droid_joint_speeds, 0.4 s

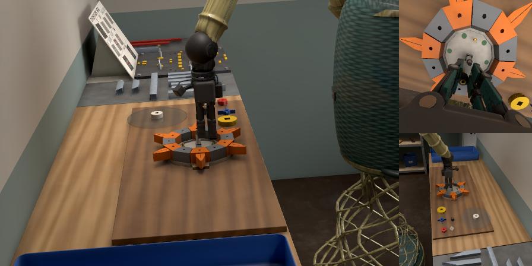R joints 152 -13 34 115 -9 -36 36, 563 118 84, 0 0 -100, 12 -99 0, 20. Torso joints 554. Camera 440 1735 704, 8 -93 -36, -100 -6 -6

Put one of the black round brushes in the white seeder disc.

[-0.05, 0.02, 0.02, 0.01, -0.10, 0.03, 0.09, 1.00, -0.001]
